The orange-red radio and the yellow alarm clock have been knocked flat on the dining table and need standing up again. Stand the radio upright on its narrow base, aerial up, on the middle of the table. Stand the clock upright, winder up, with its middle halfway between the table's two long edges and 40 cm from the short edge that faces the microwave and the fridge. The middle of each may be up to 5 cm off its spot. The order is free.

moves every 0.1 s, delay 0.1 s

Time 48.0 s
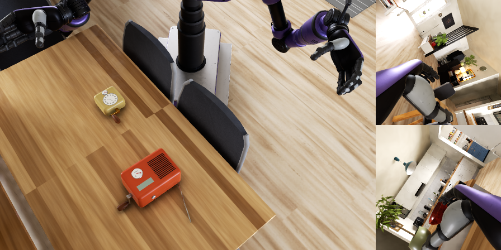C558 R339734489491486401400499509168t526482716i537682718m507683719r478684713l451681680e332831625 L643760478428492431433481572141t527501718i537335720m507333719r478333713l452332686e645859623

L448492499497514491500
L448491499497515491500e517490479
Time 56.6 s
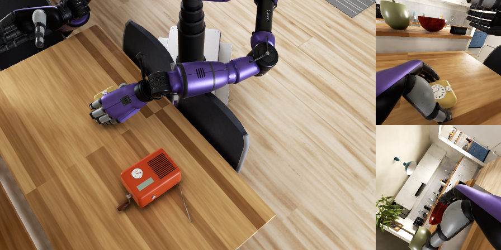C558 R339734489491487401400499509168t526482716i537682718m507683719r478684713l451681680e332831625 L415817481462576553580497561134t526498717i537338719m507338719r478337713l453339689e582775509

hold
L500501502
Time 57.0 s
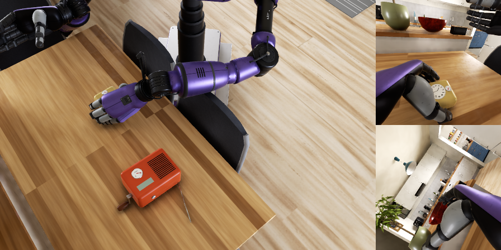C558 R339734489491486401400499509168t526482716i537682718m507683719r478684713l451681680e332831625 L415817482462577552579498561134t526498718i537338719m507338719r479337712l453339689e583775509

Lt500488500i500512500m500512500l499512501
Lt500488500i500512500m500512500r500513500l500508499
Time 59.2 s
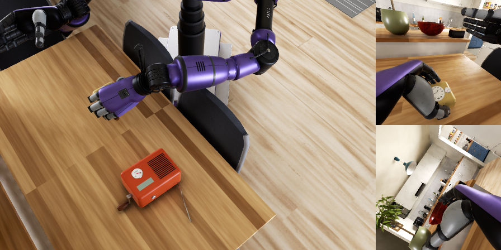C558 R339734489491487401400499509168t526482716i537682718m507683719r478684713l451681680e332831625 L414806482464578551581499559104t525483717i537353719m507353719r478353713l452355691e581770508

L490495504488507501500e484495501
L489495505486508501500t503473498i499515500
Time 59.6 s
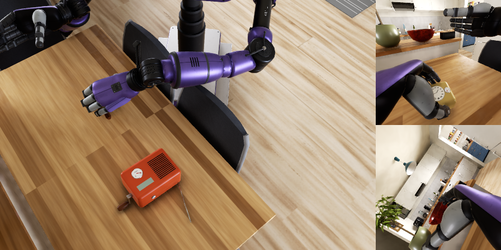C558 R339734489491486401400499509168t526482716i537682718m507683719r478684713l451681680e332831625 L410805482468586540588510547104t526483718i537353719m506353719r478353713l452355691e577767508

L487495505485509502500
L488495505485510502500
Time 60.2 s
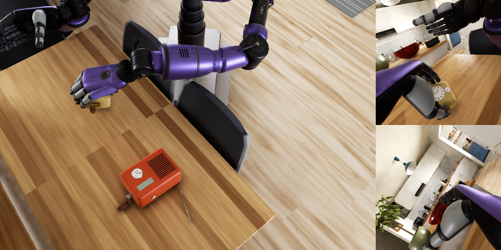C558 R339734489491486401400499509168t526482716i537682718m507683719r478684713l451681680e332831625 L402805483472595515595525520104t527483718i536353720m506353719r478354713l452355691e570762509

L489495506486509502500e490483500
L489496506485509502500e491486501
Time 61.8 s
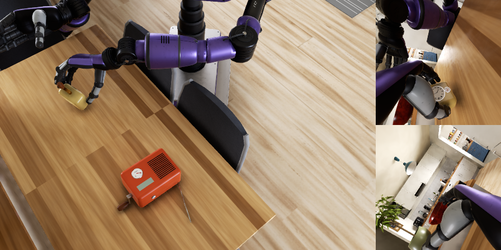C558 R339734489491487401400499509168t526482716i537682718m507683719r478684713l451681680e332831625 L381807486453575454580514442104t527483718i537353720m507353719r478354712l452355691e559752511

L492503504486509502500
L493506504488508501500
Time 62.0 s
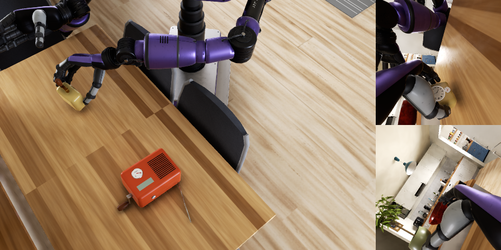C558 R339734489491487401400499509168t526482716i537682718m507683719r478684713l451681680e332831625 L378807486449569449576508435104t527483718i537353720m507353719r478354712l452355691e558753511

L494509504491506501500
L496510503494504501500t498473498m501508499e494515503
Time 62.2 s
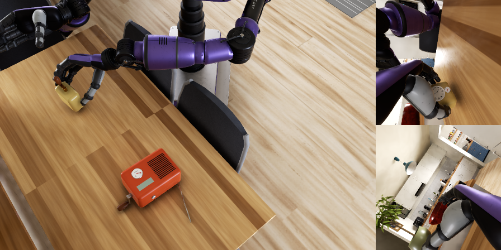C558 R339734489491487401400499509168t526482716i537682718m507683719r478684713l451681680e332831625 L376809486446564446572502430104t527483718i537353720m507353719r478354712l452355691e557755511

L498510502496503501500
L500508502
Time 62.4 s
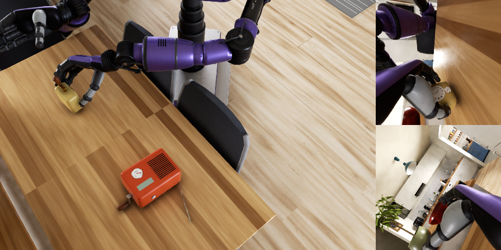C558 R339734489491487401400499509168t526482716i537682718m507683719r478684713l451681680e332831625 L375812486444562445570500428104t527483718i537353720m507353719r478354712l452355691e556757512

L501507503
L501504502499500500500
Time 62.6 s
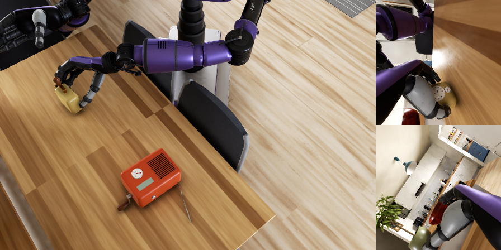C558 R339734489491487401400499509168t526482716i537682718m507683719r478684713l451681680e332831625 L375814486443561445569499427104t526483718i537353720m507353719r478353712l452355691e556758512

L501503502
L501502501
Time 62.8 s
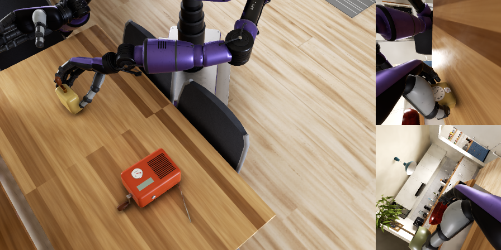C558 R339734489491486401400499509168t526482716i537682718m507683719r478684713l451681680e332831625 L375815486443561445569498427104t525483718i537353720m507353719r478353712l452355691e556759512

L501502501
hold
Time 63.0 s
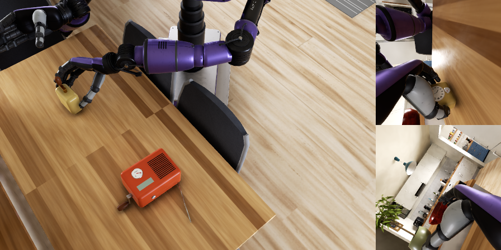C558 R339734489491486401400499509168t526482716i537682718m507683719r478684713l451681680e332831625 L375815486443560445569499427104t525483718i537353720m507353719r478353712l452355691e556759512

hold
L500503501t500487500i500507500m500504500r500501500
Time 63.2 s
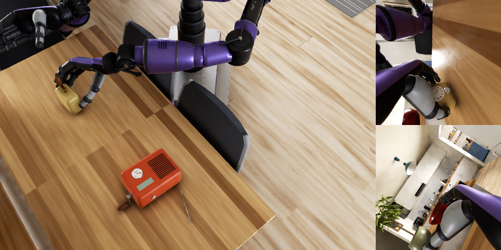C558 R339734489491486401400499509168t526482716i537682718m507683719r478684713l451681680e332831625 L375815486443560445569499427104t525483718i536353720m507353719r478353712l452355691e556759512

Lt501500500i500500501m500501500r500501500
Lt500501500i500498500m500498500r500498500l500498500
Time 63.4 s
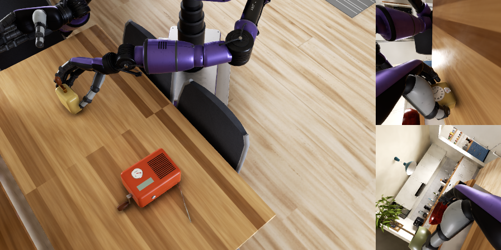C558 R339734489491486401400499509168t526482716i537682718m507683719r478684713l451681680e332831625 L375815486443560445569499427105t524484718i536353720m507353719r478353712l452355691e556759512

Lt501502500i500497500m500497500r500497500l500497500
L501501501t500503500i500496500m500496500r500496500l500496500
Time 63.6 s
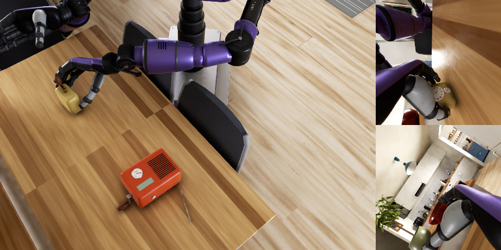C558 R339734489491487401400499509168t526482716i537682718m507683719r478684713l451681680e332831625 L375815486443561445569499427108t524486718i536351720m507351719r478352712l452354691e556760512

Lt501508500i500493500m500493500r500492500l500489499
Lt501508500i500493500m500493500r500491500l500487498
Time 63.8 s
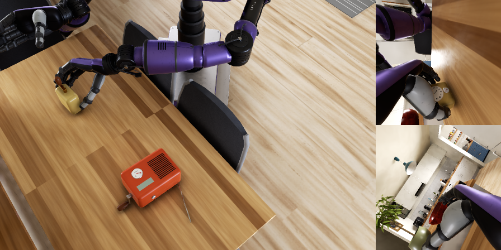C558 R339734489491486401400499509168t526482716i537682718m507683719r478684713l451681680e332831625 L375816486443561445569499427113t525487718i537348720m507349719r478349712l452351691e556760512

Lt501505500
hold
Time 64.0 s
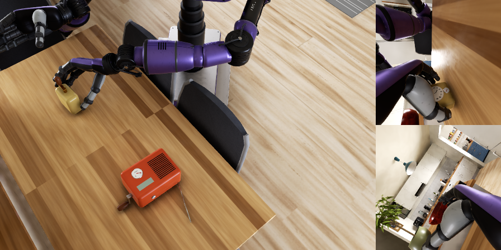C558 R339734489491486401400499509168t526482716i537682718m507683719r478684713l451681680e332831625 L375816486443561445569499427124t525493718i537343720m507344719r478343712l452340690e556760512

hold
L502496503t501506500i500494499m500493500r500494500l500494498
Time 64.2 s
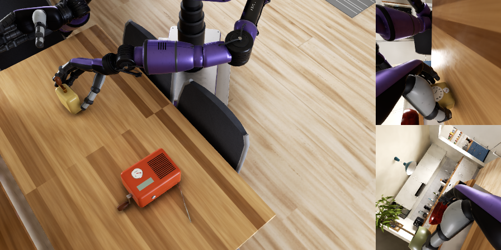C558 R339734489491486401400499509168t526482716i537682718m507683719r478684713l451681680e332831625 L375816486443561445569499427125t526494718i537342720m507343719r478341712l452339689e556760512

L505493506
L508489508
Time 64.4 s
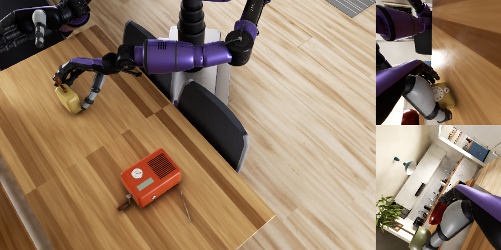C558 R339734489491486401400499509168t526482716i537682718m507683719r478684713l451681680e332831625 L375815487443561445569499427132t526497718i537339719m507339719r478338712l452335688e556760512

L510487511
L510486512t500501500
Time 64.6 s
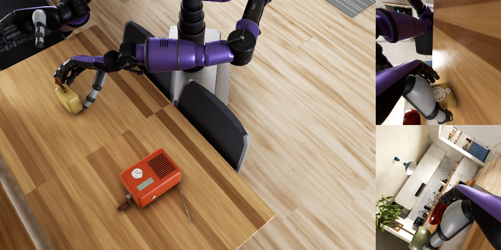C558 R339734489491486401400499509168t526482716i537682718m507683719r478684713l451681680e332831625 L377813488443561445569499427137t526500718i537337719m507336719r478336712l452333687e558758511

L511486512e508496497
L510488510e507496498
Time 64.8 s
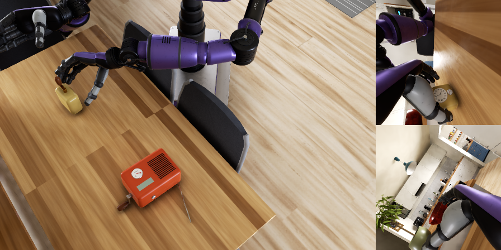C558 R339734489491486401400499509168t526482716i537682718m507683719r478684713l451681680e332831625 L379810491443560444569499428138t526500718i537337719m507336719r478336712l452333687e560756510

L508490508
L505494505
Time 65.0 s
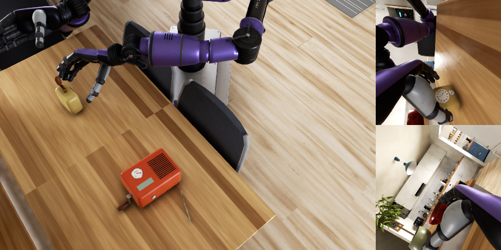C558 R339734489491486401400499509168t526482716i537682718m507683719r478684713l451681680e332831625 L381807492443560444569499427138t526501718i537337719m507336719r478336712l452333687e563754510

hold
hold
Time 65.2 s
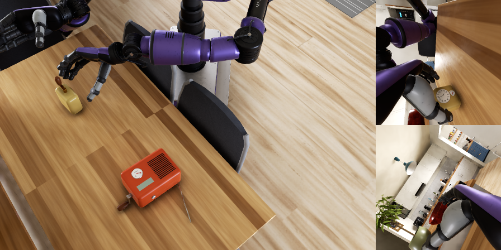C558 R339734489491486401400499509168t526482716i537682718m507683719r478684713l451681680e332831625 L382806493443561445569499427138t526501718i537337719m507336719r478336712l452333687e564753509

L500499502
hold
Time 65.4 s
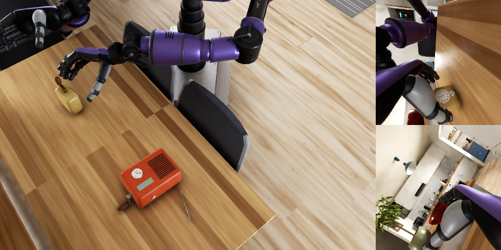C558 R339734489491486401400499509168t526482716i537682718m507683719r478684713l451681680e332831625 L382807493443561445569499427138t526501718i537337719m507336719r478336712l452333687e564753509

L502494504
L505485506
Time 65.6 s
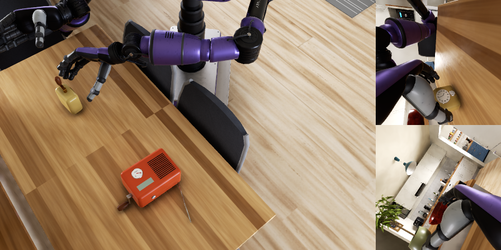C558 R339734489491486401400499509168t526482716i537682718m507683719r478684713l451681680e332831625 L382806493443561445569499427138t526501718i537337719m507336719r478336712l452333687e563753509

L509476508
L513471508
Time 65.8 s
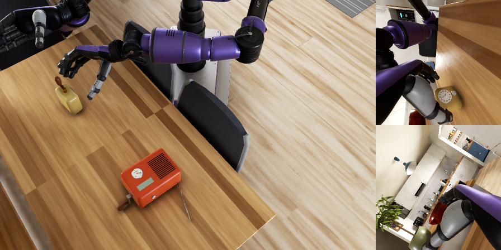C558 R339734489491486401400499509168t526482716i537682718m507683719r478684713l451681680e332831625 L383803494443560445569499427138t526501718i537337719m507336719r478336712l452333687e564751509

L518470506e515488496
L525471501500498499500
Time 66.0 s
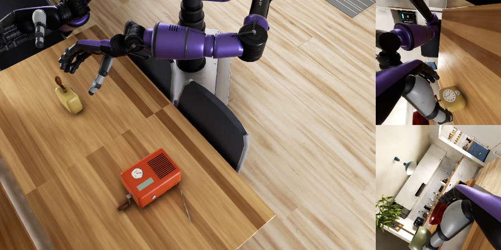C558 R339734489491486401400499509168t526482716i537682718m507683719r478684713l451681680e332831625 L386796496443560445569499427138t526501718i537337719m507336719r478336712l452333687e567748508

R503500499501499502500t500502500i500499500m500499500r500498500l500499501 L533474497
R509502494503498505500t500506502i500497501m500498500 L540478493501498499500
